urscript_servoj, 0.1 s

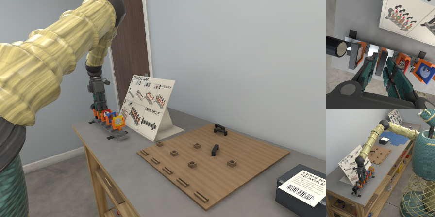R joints 119 -9 51 75 -45 -63 86, 753 266 983, -1 0 -100, -41 -91 0, 25. Torso joints 637. Base. Camera -7 -617 1284, 81 50 -30, 50 -86 -8
servoj([2.0779, -0.1618, 0.8953, 1.3031, -0.7875, -1.0948, 1.5006])
rq_move(197)
set_torso([0.637])
set_base([0.000, 0.000, 0.0000])

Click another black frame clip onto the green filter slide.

servoj([2.0804, -0.1637, 0.8942, 1.3038, -0.7876, -1.0962, 1.5025])
rq_move(182)
set_base([0.000, 0.000, -0.0005])
